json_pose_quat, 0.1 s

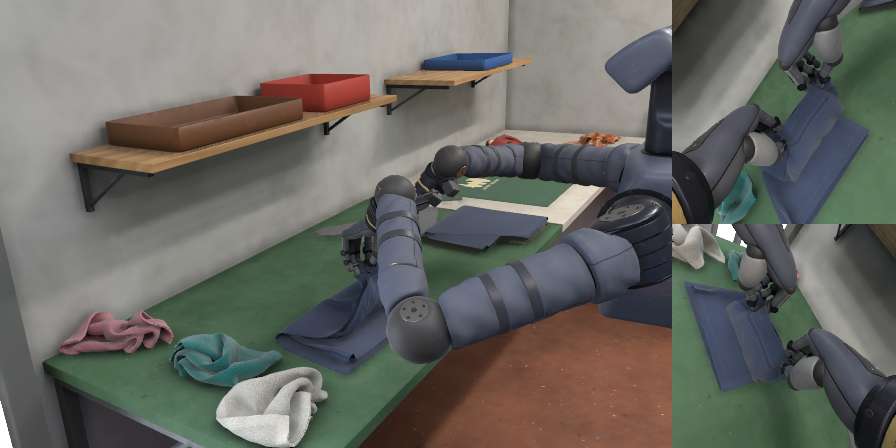R 552 -17 137, 7 0 -100, 85 52 6, 0, tips 15 55 117, 23 58 126, 3 57 125, -13 52 122, -28 52 109. L 562 103 137, 7 -1 -100, -84 54 -7, 0, tips 14 -53 118, 22 -61 127, 2 -58 126, -13 -50 122, -27 -52 109. Base. Camera 3 1172 647, 48 -82 -32, -87 -49 -5
{"right": {"position": [0.552, -0.017, 0.137], "rotation": [0.033, 0.488, 0.872, 0.017], "gripper": 0.000, "thumb": [0.015, 0.055, 0.117], "index": [0.023, 0.058, 0.126], "middle": [0.003, 0.057, 0.125], "ring": [-0.013, 0.052, 0.122], "little": [-0.028, 0.052, 0.109]}, "left": {"position": [0.562, 0.103, 0.137], "rotation": [0.031, -0.478, 0.877, -0.021], "gripper": 0.000, "thumb": [0.014, -0.053, 0.118], "index": [0.022, -0.061, 0.127], "middle": [0.002, -0.058, 0.126], "ring": [-0.013, -0.050, 0.122], "little": [-0.027, -0.052, 0.109]}, "base": [0.000, 0.000, 0.000]}

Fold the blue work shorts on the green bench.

{"right": {"position": [0.540, -0.017, 0.118], "rotation": [0.064, 0.487, 0.870, 0.028], "thumb": [0.020, 0.077, 0.102], "index": [0.019, 0.032, 0.113], "middle": [0.005, 0.045, 0.119], "ring": [-0.012, 0.051, 0.121], "little": [-0.027, 0.053, 0.109]}, "left": {"position": [0.552, 0.104, 0.118], "rotation": [0.057, -0.478, 0.876, -0.037], "thumb": [0.021, -0.078, 0.101], "index": [0.019, -0.032, 0.113], "middle": [0.005, -0.042, 0.118], "ring": [-0.012, -0.050, 0.122]}}
